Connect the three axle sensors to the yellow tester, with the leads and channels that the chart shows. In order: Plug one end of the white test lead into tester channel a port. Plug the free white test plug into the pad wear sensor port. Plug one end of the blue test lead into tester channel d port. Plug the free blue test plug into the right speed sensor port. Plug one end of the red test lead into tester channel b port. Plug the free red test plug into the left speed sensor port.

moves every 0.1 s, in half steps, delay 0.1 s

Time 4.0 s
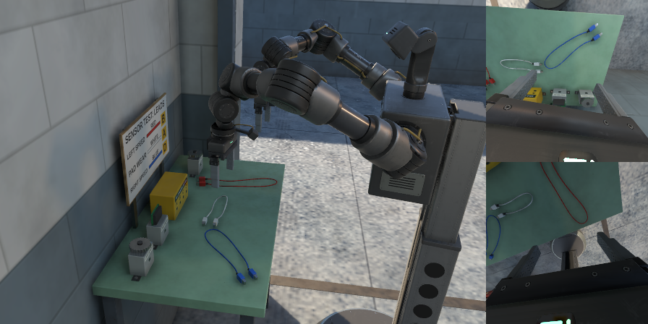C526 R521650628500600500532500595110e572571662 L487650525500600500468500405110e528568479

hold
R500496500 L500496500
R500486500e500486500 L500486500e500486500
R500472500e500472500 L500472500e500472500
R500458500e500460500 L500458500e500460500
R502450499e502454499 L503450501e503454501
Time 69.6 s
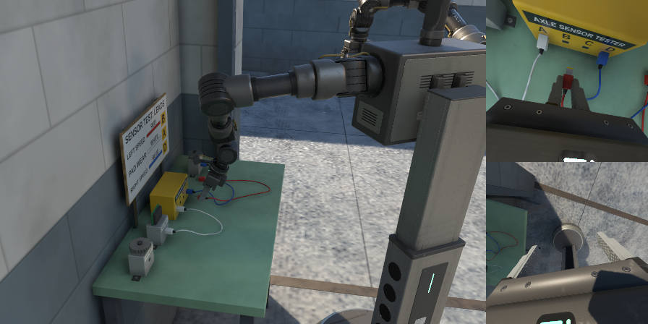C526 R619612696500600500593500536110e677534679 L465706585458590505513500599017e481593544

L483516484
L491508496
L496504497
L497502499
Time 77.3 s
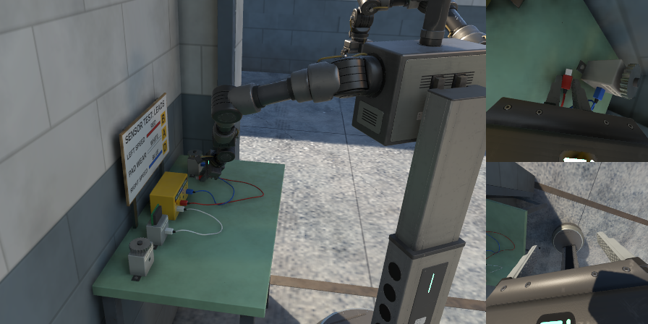C526 R619612696500600500593500536110e677534679 L460715643452578540489450586020e488611574

hold
hold
L505504497
L518500495
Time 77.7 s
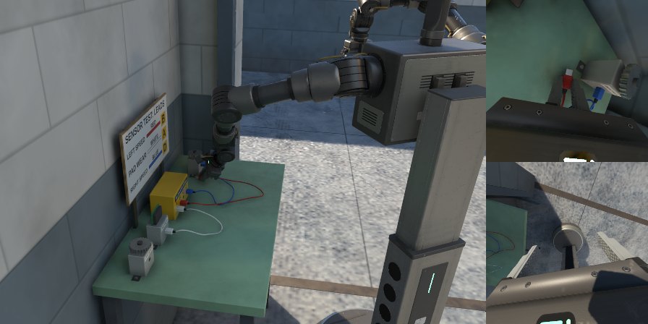C526 R619612696500600500593500536110e677534679 L460715644452578540489449585017e488611574

L529502494
L533504494
L527506495499500498510
L516506496499500498504
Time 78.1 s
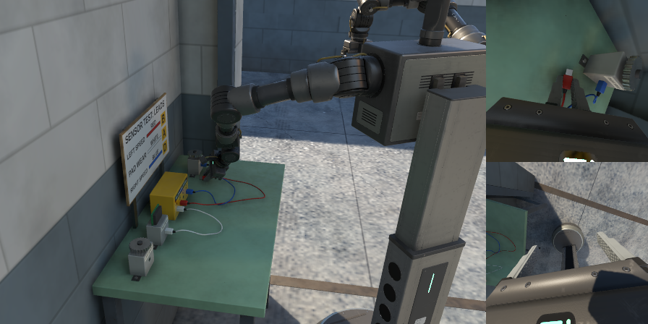C526 R619612696500600500593500536110e677534679 L465715643452578540489449585017e488611573

L508506498489502497500
L502508499476502497500
L500508500466500495500
L498508501463500494500
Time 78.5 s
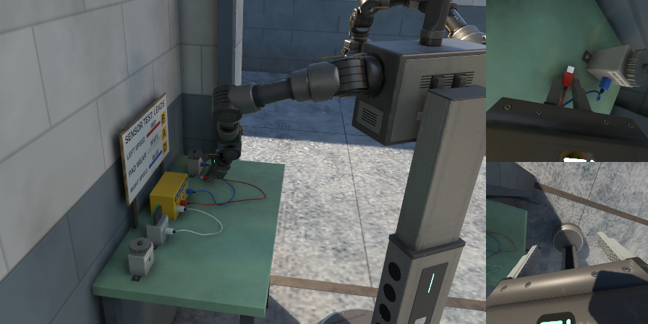C526 R619612696500600500593500536110e677534679 L466715643453582533489458590021e488610576

L498508501461500495500
L498506501462500497500
L498506501462500497500
L499506503464500496500
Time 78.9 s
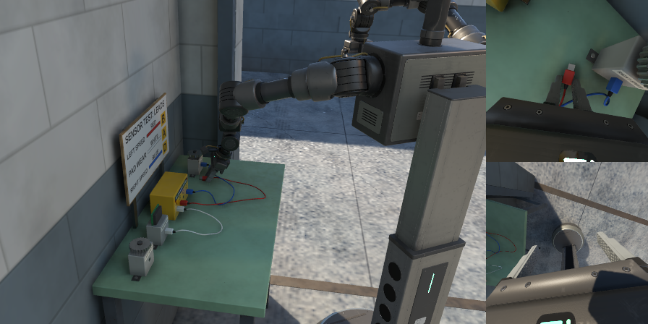C526 R619612696500600500593500536110e677534679 L466716643456589510488484598021e493611589

L499502503471500497500
L501500502
hold
hold
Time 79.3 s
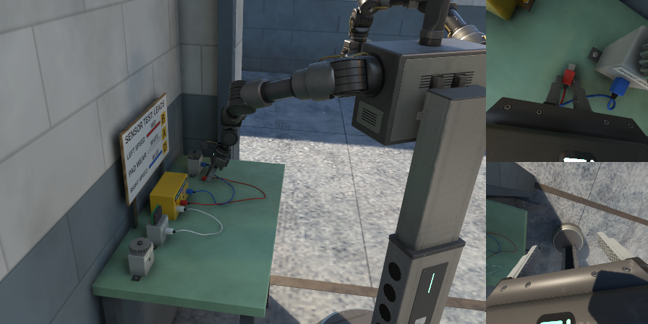C526 R619612697500600500593500536110e677534679 L466717644458591495488500599021e501613601

L499498498500498500479
hold
L501500502500500500500
hold
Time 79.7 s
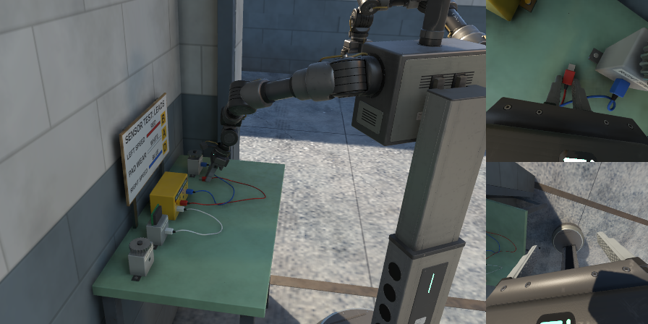C526 R619612696500600500593500536110e677534679 L466717643458591495487500599017e501613601

hold
L500500500
hold
hold
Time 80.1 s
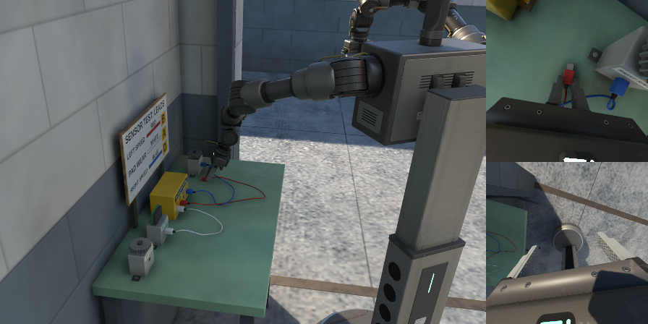C526 R619612696500600500593500536110e677534679 L466717644458591495488500599017e501613601

hold
L504490494
L510478484
L515462463500502500500
L519454441500504500500e451452444
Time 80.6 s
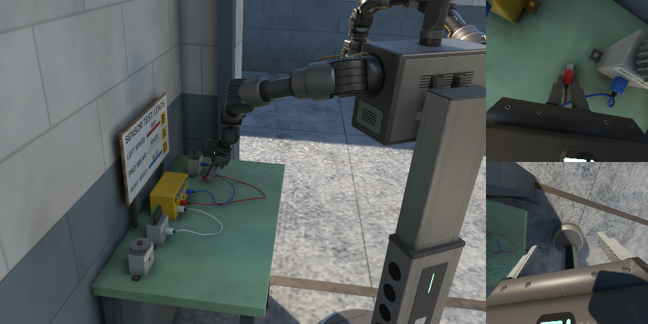C526 R619612697500600500593500536110e677534679 L467714642458591495488500599017e499611599

L520450416500506500500
L519452396500508500500
L513460381500508500500
L508470375499508498500
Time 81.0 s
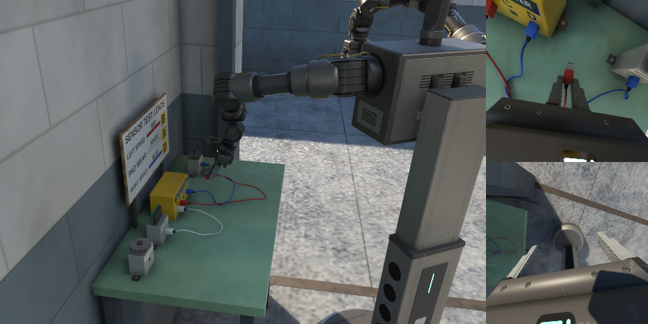C526 R619612696500600500593500536110e677534679 L471704624457590498493499600017e489602584

L502480371497508499500
L500486372498508501500
L498490373500506500500
L496492369500506500500
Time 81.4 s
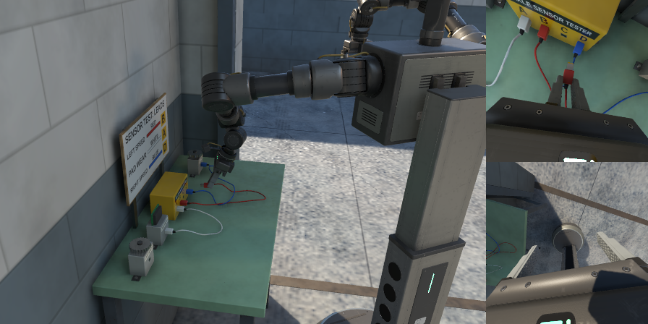C526 R619612696500600500593500536110e677534679 L472700598457590499498500600017e482596560

L494494373500506500500
L493498371500508500500
L491500372500508500500
L486502372500506500500
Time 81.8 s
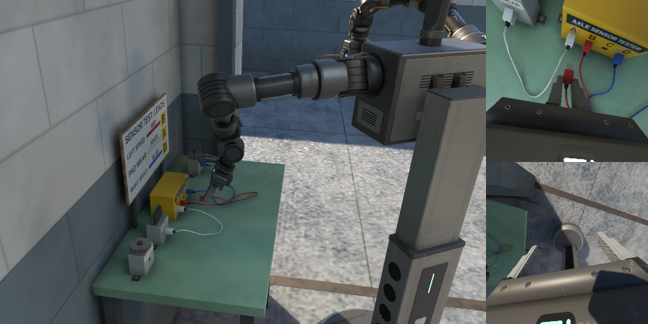C526 R619612696500600500593500536110e677534679 L470699572457590501503500600017e483590533

L486502372500506500500
Re500500500 L485504373502506499500e533460411
L481508375502508499500e529464434
L477510375500508500500e520466460
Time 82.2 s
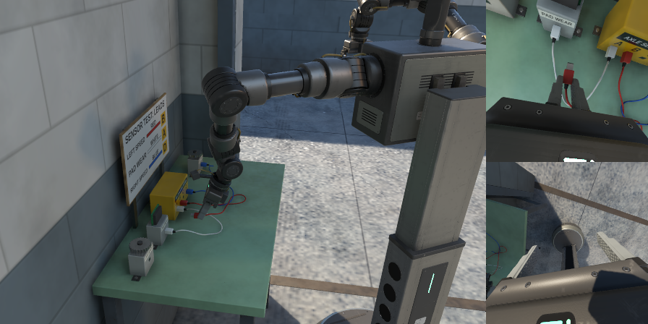C526 R619612696500600500593500536110e677534679 L467700545458590503507500600017e489582512

L472512375500508500500e506470490
L468514380501508502500e496486513
L461520383501506502500e487508527
L454524393500504500500e484530531
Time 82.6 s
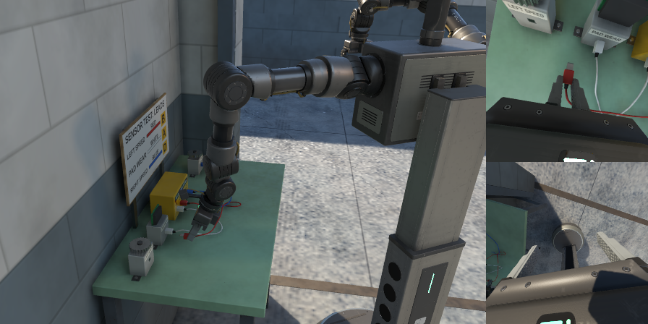C526 R619612696500600500593500536110e677534679 L462703520458590505513500599017e490576509

L449526409500502500500e485544528
L451526431e489550523
L463520458
L476510479
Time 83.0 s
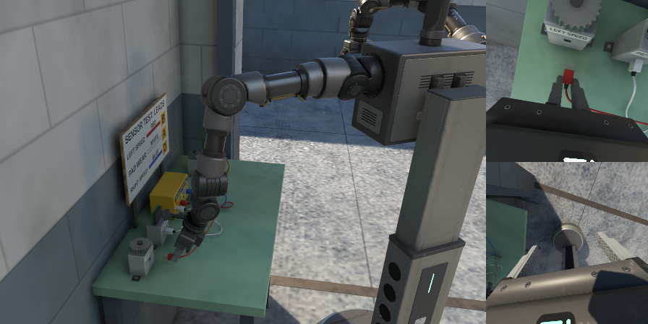C526 R619612696500600500593500536110e677534679 L452708503458591506514500599017e488584514

L489506492
L493502495
hold
hold
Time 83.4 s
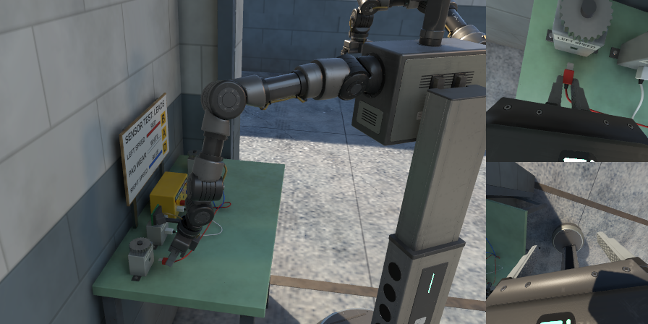C526 R619612696500600500593500536110e677534679 L449710501458590506514500599017e488587516

L500500500
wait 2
L492500502499502498500
L481502503499504494500
L478502505
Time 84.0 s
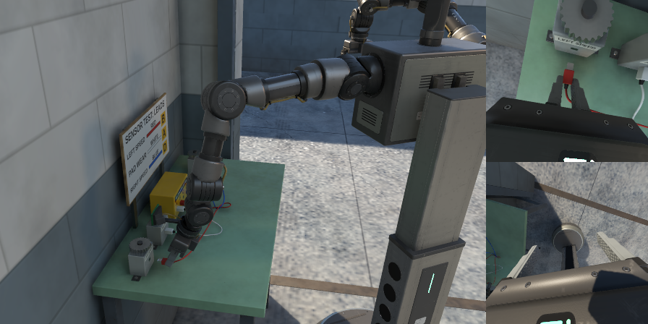C526 R619612696500600500593500536110e677534679 L448710501458591506515500599017e487588516

L477500503
L481498503
L485498501
L489498501
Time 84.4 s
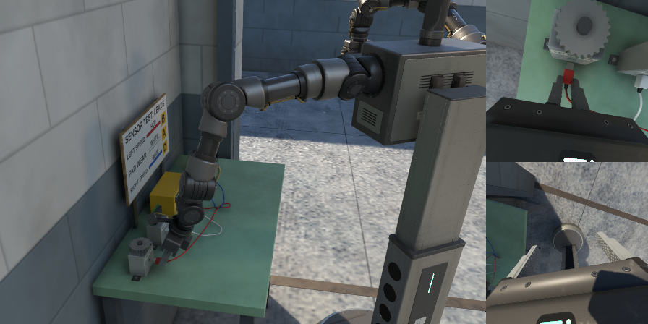C526 R619612696500600500593500536110e677534679 L444710502460592507516500599017e487589516

L491500500
L489500501
L487500502
L481500503499500503500
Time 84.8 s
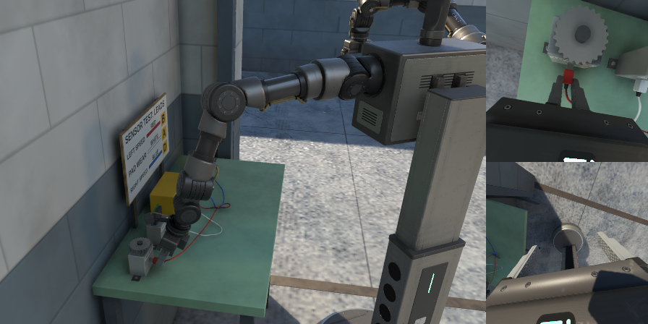C526 R619612696500600500593500536110e677534679 L442710502461592507516500599017e487589516

L477500503500500504500
L469500505502500508500
L464498505
L464498505502498508500
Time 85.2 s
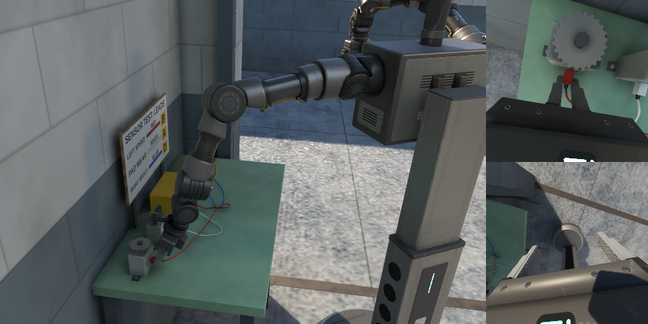C526 R619612696500600500593500536110e677534679 L440710502460592507516500599017e487590517

hold
L469500505501500511500
hold
hold
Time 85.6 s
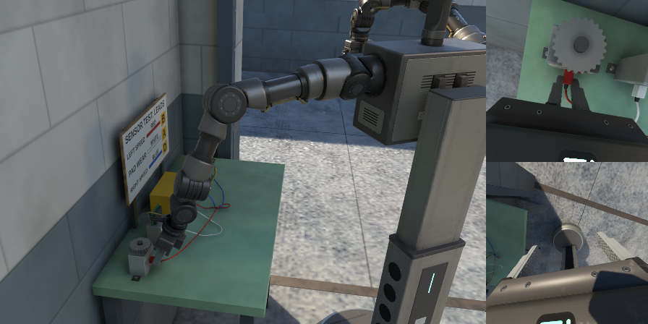C526 R620612696500600500593500536110e677534679 L439710502460591507516500599017e487591517

hold
L486500503500500504500
L496500500500500500500
L503500501500500500500
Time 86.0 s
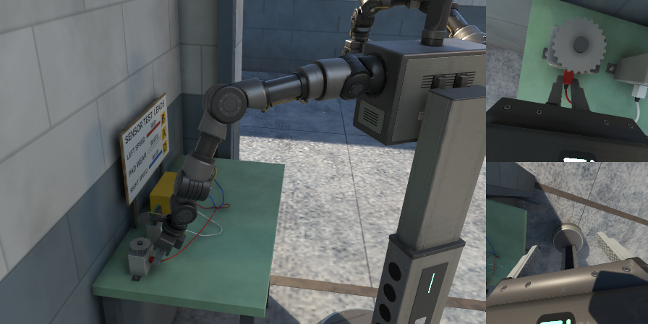C526 R620612696500600500593500536110e677534679 L439710502460591507516500599017e487591517

L505500502500500500500
L507500501
hold
hold
R500500500 L503498501500500500500
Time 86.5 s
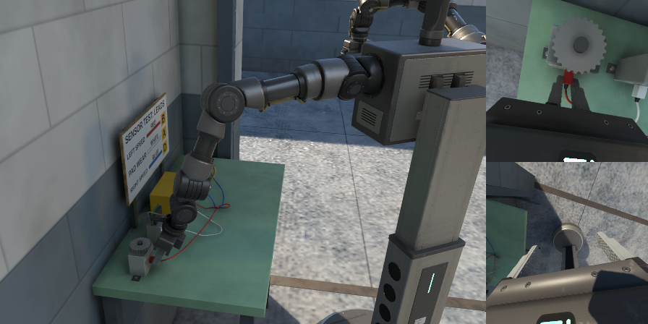C526 R619612696500600500593500536110e678534679 L439710502460592506516500599017e487590517

hold
hold
L502498499
hold
L502498499
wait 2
L502498499500500500510
L502498499500500500509
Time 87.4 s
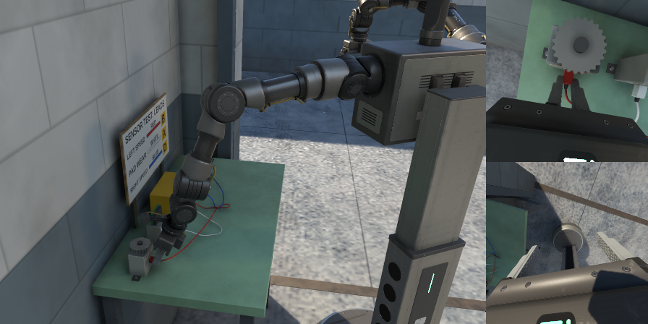C526 R618612696500600500593500536110e677534679 L439710502460592506515500599017e487590517

hold
hold
hold
L504494500
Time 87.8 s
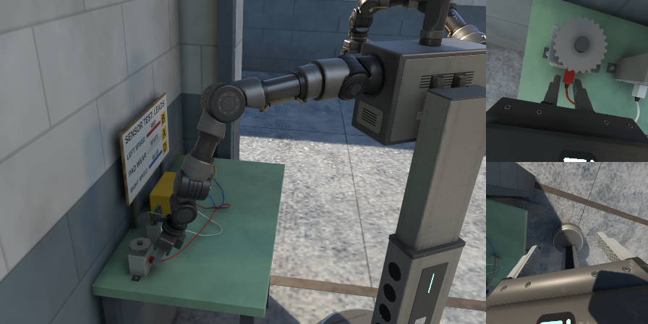C526 R619612696500600500593500536110e677534679 L439710502460592506515500599026e487590517

L513486498
L523470497
L534450496499500498534
L548432493
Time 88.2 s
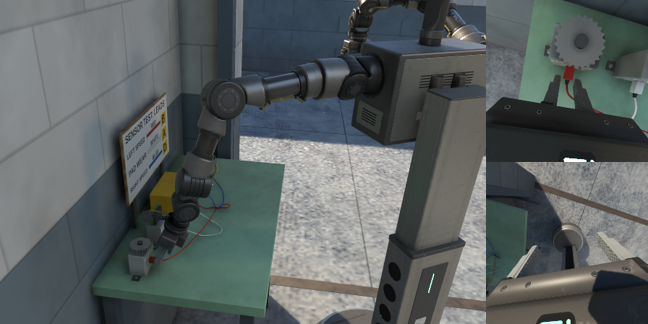C526 R618612696500600500593500536110e677534679 L442707502460592506515500599026e488586515

L560422490500500496500
R503500501 L571418489500500491500
L574418487498500487500
L571430489497500486500
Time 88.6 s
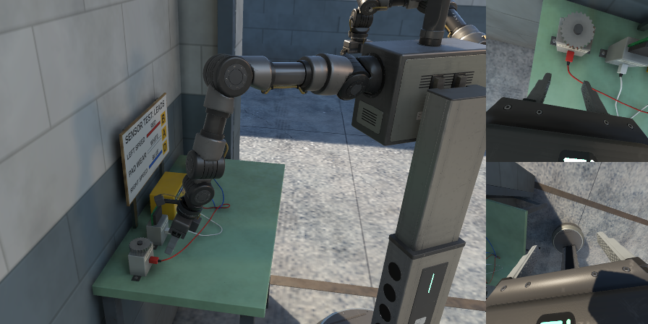C526 R619612696500600500593500536110e677534679 L453692500463593506515500599060e491567509

L564442490497500486500
L550458492500502487500
L531474495500500491500
L516488496499500494500
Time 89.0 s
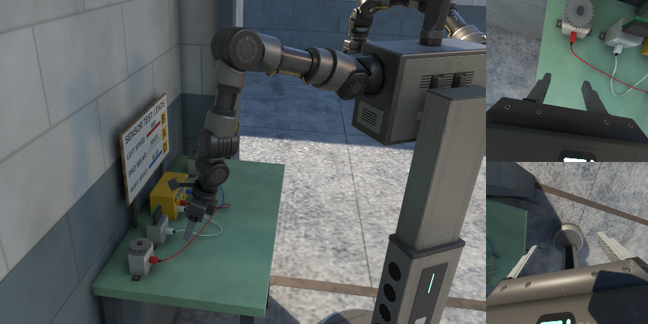C526 R619612696500600500593500536110e677534679 L466679498472596504516500599060e496552507

L506496499
hold
hold
hold
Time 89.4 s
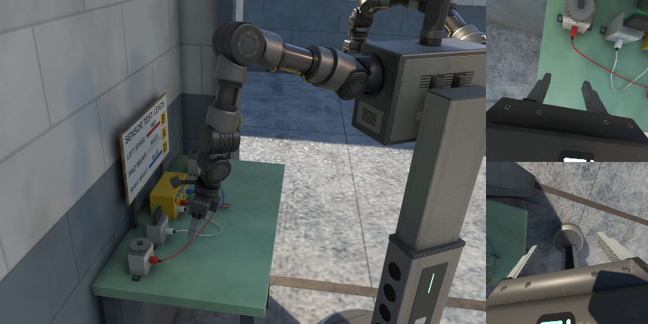C526 R619612696500600500593500536110e677534679 L468678498474597504516500599060e497550508

hold
hold
hold
hold
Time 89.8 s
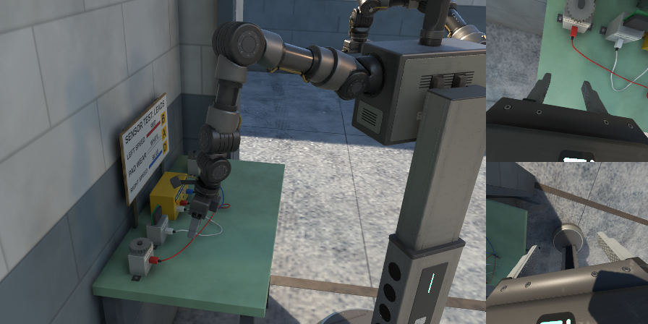C526 R619612696500600500593500536110e677534679 L468678498474597504516500599060e497550508

hold
hold
hold
hold
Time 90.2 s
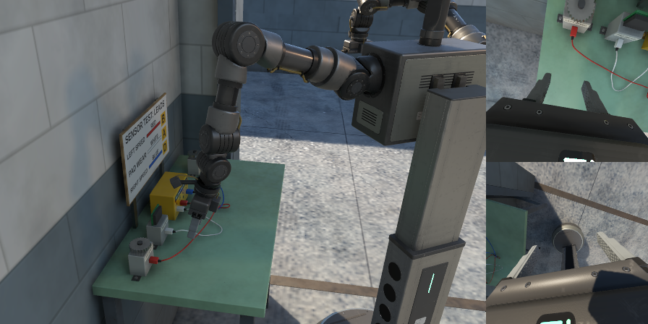C526 R619612696500600500593500536110e677534679 L468678497474597504516500599060e497550508

done
